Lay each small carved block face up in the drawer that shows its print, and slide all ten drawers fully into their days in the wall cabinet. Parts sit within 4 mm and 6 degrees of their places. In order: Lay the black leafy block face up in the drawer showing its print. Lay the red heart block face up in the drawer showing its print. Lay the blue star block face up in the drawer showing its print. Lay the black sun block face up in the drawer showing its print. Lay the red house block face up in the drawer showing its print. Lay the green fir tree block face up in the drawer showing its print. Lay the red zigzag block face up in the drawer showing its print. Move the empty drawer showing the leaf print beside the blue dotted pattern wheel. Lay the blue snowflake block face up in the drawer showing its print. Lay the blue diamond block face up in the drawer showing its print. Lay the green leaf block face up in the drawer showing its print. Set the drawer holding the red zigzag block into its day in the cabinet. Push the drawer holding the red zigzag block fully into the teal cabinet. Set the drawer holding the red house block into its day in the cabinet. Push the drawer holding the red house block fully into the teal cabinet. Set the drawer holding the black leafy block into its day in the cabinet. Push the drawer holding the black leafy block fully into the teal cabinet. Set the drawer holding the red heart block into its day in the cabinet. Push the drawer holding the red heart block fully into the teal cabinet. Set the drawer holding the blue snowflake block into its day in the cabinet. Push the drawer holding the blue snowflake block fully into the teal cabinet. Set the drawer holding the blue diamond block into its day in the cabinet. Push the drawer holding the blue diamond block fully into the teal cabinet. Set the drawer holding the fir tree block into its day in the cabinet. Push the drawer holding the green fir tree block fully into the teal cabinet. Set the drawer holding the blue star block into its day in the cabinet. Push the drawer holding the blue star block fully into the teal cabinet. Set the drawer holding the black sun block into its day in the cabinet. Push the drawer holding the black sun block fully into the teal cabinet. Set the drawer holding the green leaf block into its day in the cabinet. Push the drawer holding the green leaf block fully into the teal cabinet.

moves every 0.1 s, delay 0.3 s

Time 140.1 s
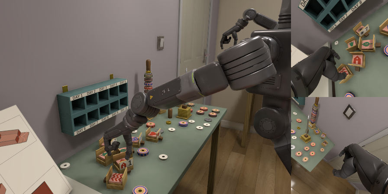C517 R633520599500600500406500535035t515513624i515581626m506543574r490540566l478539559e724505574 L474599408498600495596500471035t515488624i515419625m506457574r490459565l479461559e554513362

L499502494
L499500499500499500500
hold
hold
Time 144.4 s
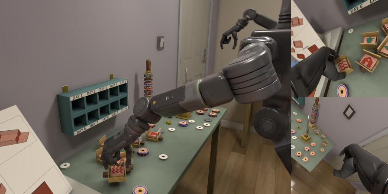C517 R633520599500600500406500535035t515513624i515581626m506543574r490540566l478539559e724505574 L474602401500600500598500518034t515487624i515420625m506456565r490458557l478459552e555520362

L500499501499482500500
L500499501499482499500
L500499501500482500500
L500503501500482500500
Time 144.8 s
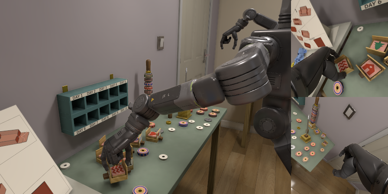C517 R633520599500600500406500535035t515513624i515581626m506543574r490540566l478539559e724505574 L474602401500600500590500543034t515487624i515420625m506456563r490458556l478458551e552521364

L501510501500482500500
L500515501500486499500e478492514
L500517501e481490513
L500514501e487492509
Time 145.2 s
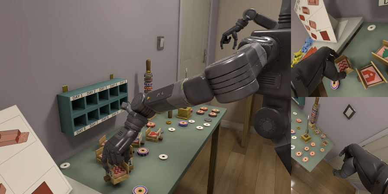C517 R633519599500600500406500535035t515513624i515581626m506543574r490540566l478539559e724505574 L475604401500600500577500564034t515487624i515420625m506455563r490458556l478458551e546521368

hold
L500501500
hold
hold
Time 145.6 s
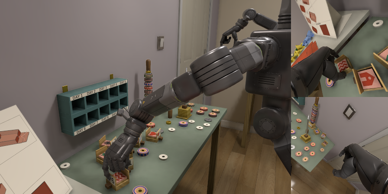C517 R633520599500600500406500535035t515513624i515581626m506543574r490540566l478539559e724505574 L475609401500600500573500569034t515487624i515420625m506455563r490458556l478458551e540518372

Lt501482497i502518497
Lt500494500i500506500
Lt500501500i500499500
Lt500501500i500499500
Lt500501500i500498500
Lt500502500i500498500
Lt500506500i500495500m500500502r500501501l500501501
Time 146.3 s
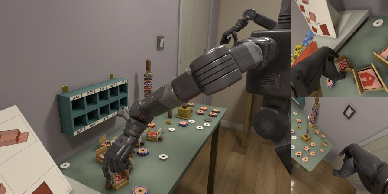C517 R633520599500600500406500535035t515513624i515581626m506543574r490540566l478539559e723505574 L475609401500600500573500569038t515489624i515417625m506455563r490458556l478458551e540518372

Lt500505500m500501506r500503503
Lm500502507r500502506l501502505
Lt500501500m500501507l501501503
L500498501m500500505l501501506
L500488501500502501500m500499504r500500502
L500478500500504501500r500500502l500501504
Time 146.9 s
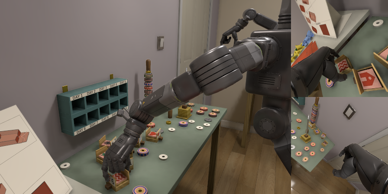C517 R633520599500600500406500535035t515513624i515581626m506543574r490540566l478539559e723505574 L475609401500600500573500569044t515494625i515413625m506457569r490460560l478460554e540518372

L499479498502510502500r500500502
L498487498503516502500r500500502
L498493497504519503500r500500502
L497496497504519503500e520501488
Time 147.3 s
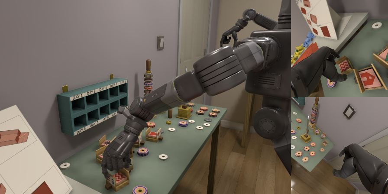C517 R633520599500600500406500535035t515513624i515581626m506543574r490540566l478539559e723505574 L474604401499600501575500566045t515494625i515412625m506456574r490460564l479461559e545518368

L497497497504519502500e518500490
L497497498504519502500
L497497497505519502500
L497498497505519501500
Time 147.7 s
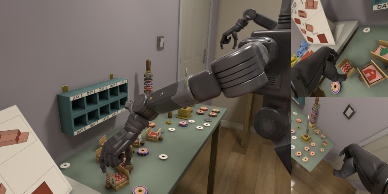C517 R633519599500600500406500535035t515513624i515581626m506543574r490540566l478539559e724505574 L473601400497600506590500544045t515494625i515412625m506456574r490460566l478461559e553517363

L497498497505520501500
L497498498504519501500
L497498498504517500500e493483504
L498498499504514500500
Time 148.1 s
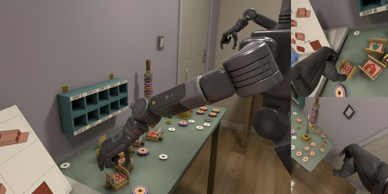C517 R633519599500600500406500535035t515513624i515581626m506543574r490540566l478539559e724505574 L472601399498599514598499519045t515494625i515412625m506456574r490460566l478461559e556514361

L497498498503513500500e493492504
L496499498502512500500
L496499498503513500500
L497500498503514500500
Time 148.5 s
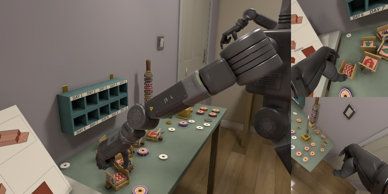C517 R633520599500600500406500535035t515513624i515581626m506543574r490540566l478539559e724505574 L471600398501598519600499496045t515494625i515412625m506456574r490460566l478461559e553508363

L497501499504517499500
L497502499504519498500
L497503499505520498500
L496504498504520498500
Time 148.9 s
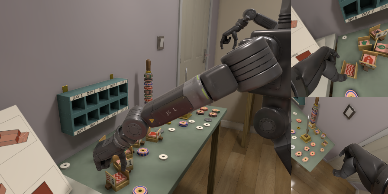C517 R633519599500600500406500535035t515513624i515581626m506543574r490540566l478539559e724505574 L470600397505597523598500478045t515494625i515412625m506456574r490460566l478461559e556519361

L496506499504520498500
L496507499504519498500
L496507499503516499500
L496505498502513499500e481514517
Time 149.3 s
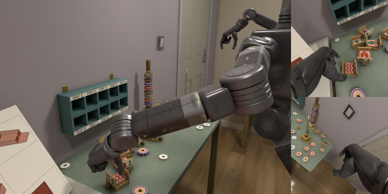C517 R633519599500600500406500535035t515513624i515581626m506543574r490540566l478539559e724505574 L469602396515595527588499452045t515494625i515412625m506456574r490460566l478461559e552530365

L497504498501512499500e484524519
L497503498501510499500e487529521
L498503500501508498500e488528523
L500503502501505498500
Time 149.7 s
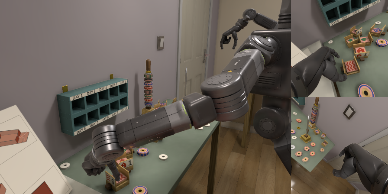C517 R633520599500600500406500535035t515513624i515581626m506543574r490540566l478539559e724505574 L468605395523594527576500434045t515494625i515412625m506456574r490460566l478461559e544537373

hold
hold
hold
L502506504
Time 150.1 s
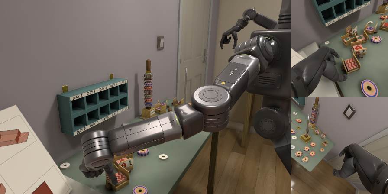C517 R633520599500600500406500535035t515513624i515581626m506543574r490540566l478539559e724505574 L467607395528593526569500427045t515494625i515412625m506456574r490460566l478461559e541544379

L505514507
L507521509
L506521508
L505516507
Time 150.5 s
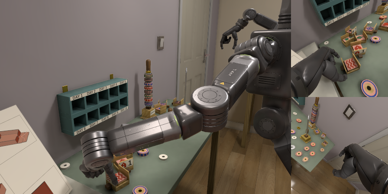C517 R633519599500600500406500535035t515513624i515581626m506543574r490540566l478539559e724505574 L468608395528593526569500427045t515494625i515412625m506456574r490460566l478461559e541546379

L504510505
L502504503
hold
hold
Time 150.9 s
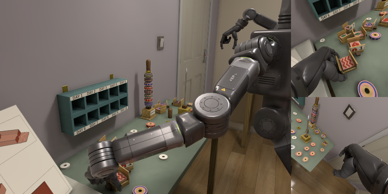C517 R633519599500600500406500535035t515513624i515581626m506543574r490540566l478539559e724505574 L470616398528593526569500427045t515494625i515412625m506456574r490460566l478461559e543550380

hold
Lt500495500i500506500
Lt500490500i500512500
Lt500489500i500511500
Lt500492500i500501500
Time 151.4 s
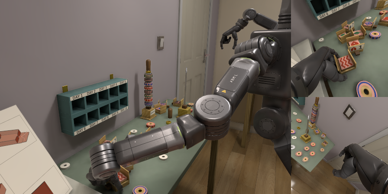C517 R633519599500600500406500535035t515513624i515581626m506543574r490540566l478539559e724505574 L471617398527593526569500427044t515493625i515414625m506456574r490460566l478461559e543551381

Lt501494499i501507499m500500499r500500499l501500499
Lt502486499i502517498m500500497r500500497l501500497
Lt502480497i503525496
Lt501479497i502523496m500500497r500500497l501500497
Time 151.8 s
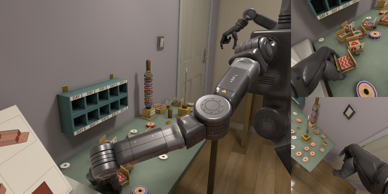C517 R633519599500600500406500535035t515513624i515581626m506543574r490540566l478539559e724505574 L471617398527593526569500427035t515487625i515418625m506456574r490460566l479461559e543551381

L500492501t501475496i502524495m500500497r500500497l501500497
L500479501m500500497
L499466502500498500500m500500497r500500497l500500498e511491486
L498458505500493500500
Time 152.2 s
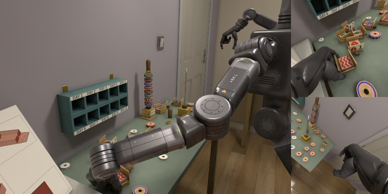C517 R633520599500600500406500535035t515513624i515581626m506543574r490540566l478539559e724505574 L471616398528593526569500427035t515488625i515421625m506456570r490460562l479461555e544550380

L497463508501488500500m500500497r500499497l500499498
L496475510501484499500
L495487510501481499500m500500497
L494491511502481499500r499499499l500499499
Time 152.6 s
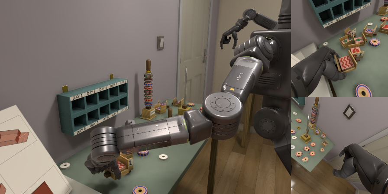C517 R633519599500600500406500535035t515513624i515581626m506543574r490540566l478539559e724505574 L470602400525593528575500434034t515488625i515421625m506456567r491460559l479461553e549547373

L494492511502481499500
L494492512502481499500m500499498r499499499
L495492512501480500500
L495492511501480500500m500499499r500498499l500499499
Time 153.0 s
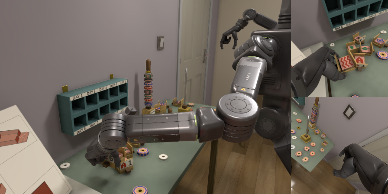C517 R633519599500600500406500535035t515513624i515581626m506543574r490540566l478539559e724505574 L467598404518592536589500455034t515488625i515421625m506456564r490459557l479459552e556547369

L495492511502481500500
L495493512502481500500
L495493512502480500500
L495492513502481500500
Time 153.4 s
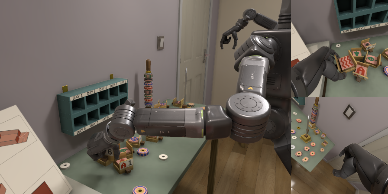C517 R633519599500600500406500535035t515513624i515581626m506543574r490540566l478539559e724505574 L465595408508591541598500481035t515488625i515421625m506455562r490457556l478458551e560545366

L495492512502481500500e501498499
L495492513502481500500
L495493512502480500500
L494493512502480500500
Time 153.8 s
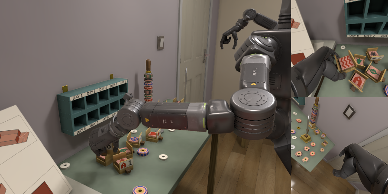C517 R633519599500600500406500535035t515513624i515581626m506543574r490540566l478539559e724505574 L463592413497590544600500507035t515488625i515421625m506455562r490457556l478458551e561542364

L494492512502480500500
L494492512501481501500
L495492512501481501500
L495492512501481501500e488511511
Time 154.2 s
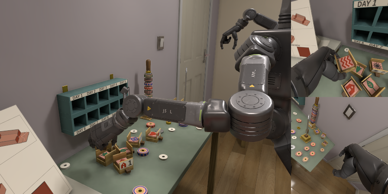C517 R633520599500600500406500535035t515513624i515581626m506543574r490540566l478539559e724505574 L460590417485589543594500534035t515488625i515421625m506455562r490457556l478458551e560545366

L494492513502480501500e485510513
L494492513502480501500e482505513
L494492513501481501500e478496512
L495493513501481501500e474486510
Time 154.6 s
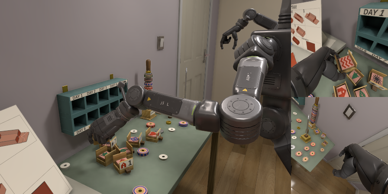C517 R633520599500600500406500535035t515513624i515581626m506543574r490540566l478539559e724505574 L458587421472588539582500558035t515488625i515421625m506455562r490457556l478458551e555549371

L493491509501482501500e469462504
L491493510501485501500e460433505
L489496514501489500500e459432513
L489498517501491500500e465451521
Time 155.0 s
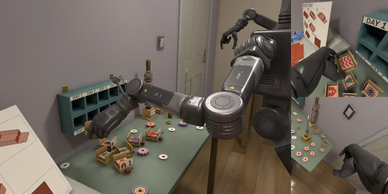C517 R633520599500600500406500535035t515513624i515581626m506543574r490540566l478539559e724505574 L455584426461587531564500577035t515488625i515421625m506455562r490457556l478458551e545542374

L487498514500494500500
L486498510500497500500
L491499506
Lt503475496
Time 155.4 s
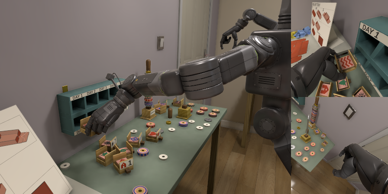C517 R633520599500600500406500535035t515513624i515581626m506543574r490540566l478539559e724505574 L450583431457586526553500585035t515488625i515421625m506455562r490457556l478458551e532521381

L500499501
hold
hold
hold
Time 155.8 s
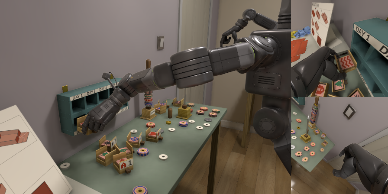C517 R633520599500600500406500535035t515513624i515581626m506543574r490540566l478539559e724505574 L447583432457586526552500585035t515488625i515421625m506455562r490457556l478458551e529518384

L499498501
L498498501501500500500
L496499502
L495500503
L495501504
L496501504
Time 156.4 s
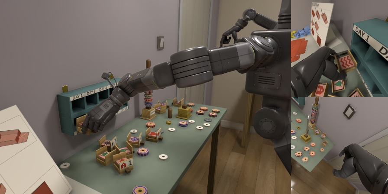C517 R633520599500600500406500535035t515513624i515581626m506543574r490540566l478539559e724505574 L447583432457586527552499585035t515488625i515421625m506455562r490457556l478458551e528517384

L496502503
L496500503499500498500
L495498503498500497500e494495508
L495496503497500496500e494497509
